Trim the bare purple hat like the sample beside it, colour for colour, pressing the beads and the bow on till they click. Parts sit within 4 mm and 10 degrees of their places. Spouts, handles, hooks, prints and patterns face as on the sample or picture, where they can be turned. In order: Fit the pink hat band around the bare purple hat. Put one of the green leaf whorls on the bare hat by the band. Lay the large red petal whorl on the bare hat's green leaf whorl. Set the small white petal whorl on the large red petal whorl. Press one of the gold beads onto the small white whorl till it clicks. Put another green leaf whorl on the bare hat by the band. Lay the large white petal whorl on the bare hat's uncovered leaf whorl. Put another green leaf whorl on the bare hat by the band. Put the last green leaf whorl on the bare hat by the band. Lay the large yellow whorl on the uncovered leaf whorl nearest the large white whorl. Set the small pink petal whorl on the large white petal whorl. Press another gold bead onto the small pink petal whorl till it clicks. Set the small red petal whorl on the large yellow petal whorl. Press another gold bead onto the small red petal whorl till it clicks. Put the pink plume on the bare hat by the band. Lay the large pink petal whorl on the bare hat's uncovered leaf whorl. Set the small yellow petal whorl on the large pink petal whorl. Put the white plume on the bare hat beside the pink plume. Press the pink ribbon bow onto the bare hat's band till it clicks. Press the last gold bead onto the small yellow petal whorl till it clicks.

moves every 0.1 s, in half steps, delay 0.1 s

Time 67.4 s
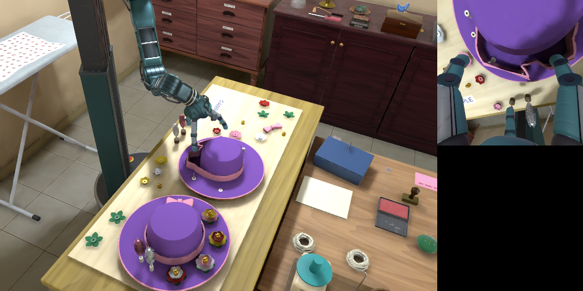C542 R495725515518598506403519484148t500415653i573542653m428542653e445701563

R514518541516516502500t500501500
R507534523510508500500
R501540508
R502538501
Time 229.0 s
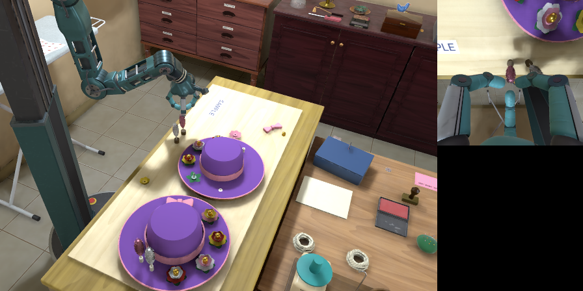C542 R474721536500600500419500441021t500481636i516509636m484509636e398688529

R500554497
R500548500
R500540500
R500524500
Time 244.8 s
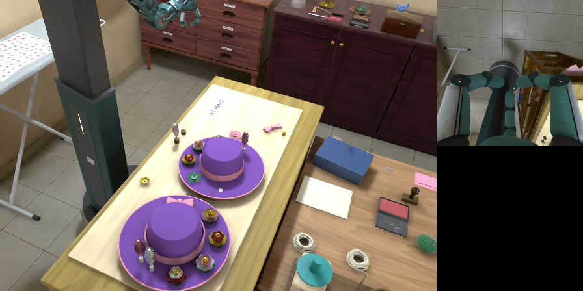C542 R471710697500600500561500421024t500480637i518510636m483510636e439672636

B500500428
B500500425
B500500422
B500500420
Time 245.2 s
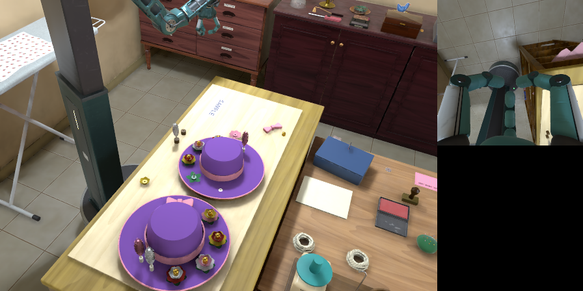C542 R494710678500600500542500409024t500480637i518510636m483510636e449672626

B500500417
B500500415
R501500498 B500500414
B500500415
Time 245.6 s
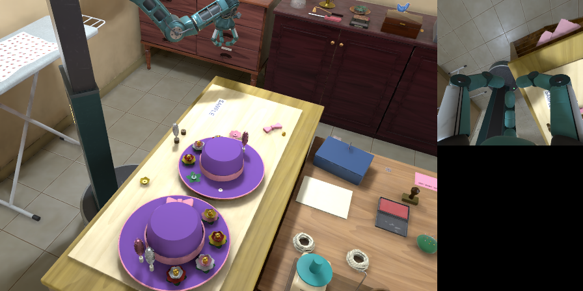C542 R515710650500600500519500402024t500480637i518510636m483510636e459672611

B500500414
B500500415
B500500416
B500500418
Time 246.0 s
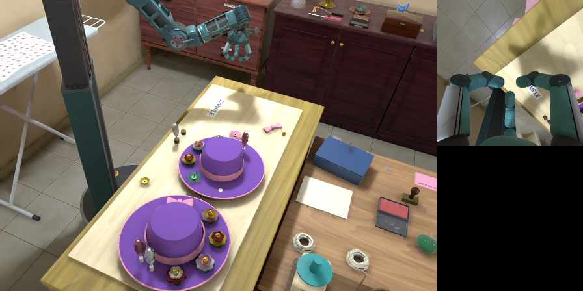C542 R528710617500600500493500400024t500480637i518510636m483510636e464672594

B500500420
B500500422
B500500426
B500500430
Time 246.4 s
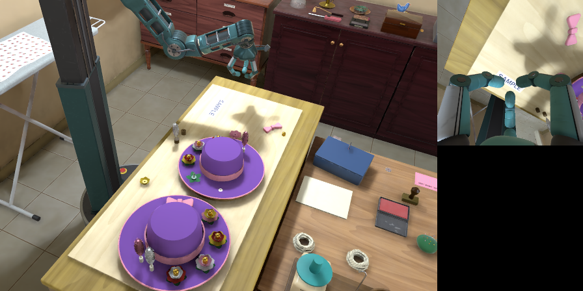C542 R533710585500600500470500405024t500480637i518510636m483510636e465672577

B500500434
B500500439
R500500503 B500500444
B500500449
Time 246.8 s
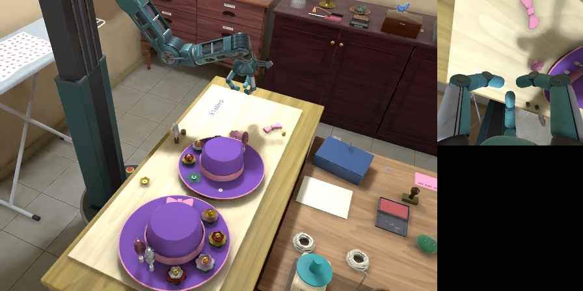C542 R531710558500600500452500412024t500480637i518510636m483510636e463672563

B500500454
B500500460
B500500467
B500500474
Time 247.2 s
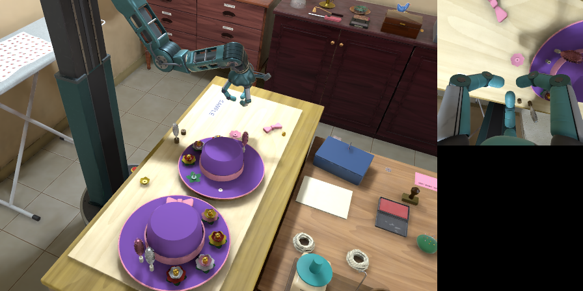C542 R527710540500600500441500420024t500480637i518510636m483510636e459672553

B500500480
R500500503 B500500486
B500500493
hold
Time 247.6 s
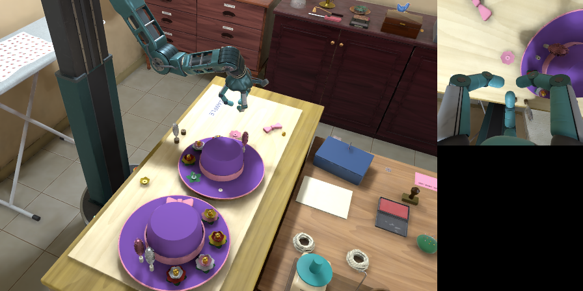C542 R524710533500600500436500423024t500480637i518510636m483510636e457672549

hold
R502516501
R503536502
R502562504
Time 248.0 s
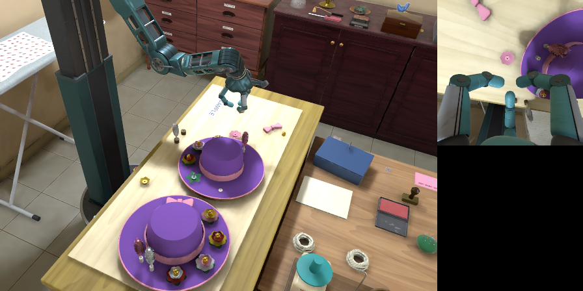C542 R525712533500600500436500423024t500480637i518510636m483510636e457672549

R504580505500498500500
R505590506
R505588506
R504572505
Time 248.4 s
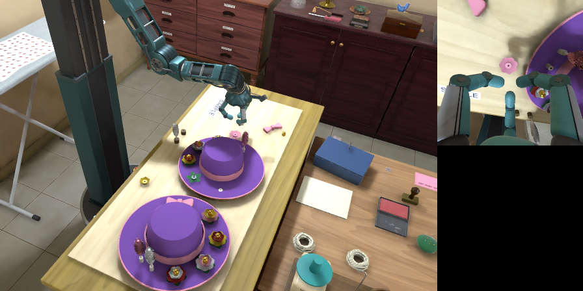C542 R526730535500600500437500422024t500480637i518510636m483510636e456673551

R503548502
R502524501
hold
hold
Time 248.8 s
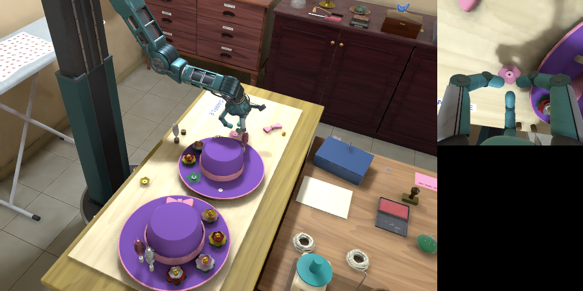C542 R526739535500600500437500422024t500480637i518510636m483510636e456673551

hold
hold
R500508500500490500500t500501500i499499500m501500500
R500518500500480500500t500504498i495497498m504498498
R503524500500476500500t500501499i499499499m501499499
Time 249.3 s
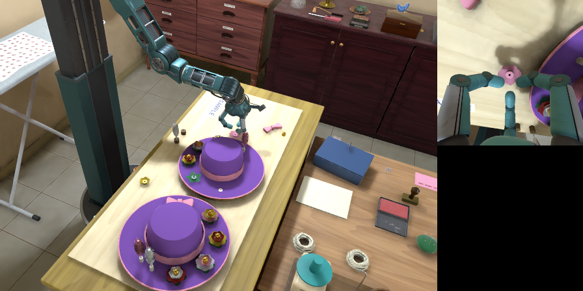C542 R526740535500600500441500419023t500481636i517510636m483510636e457673551

R503528500500478500500t500504498i495497497m505497497
R502532501500486500500t500499501i501501501m499500501
R500532500
R500520500m498501502
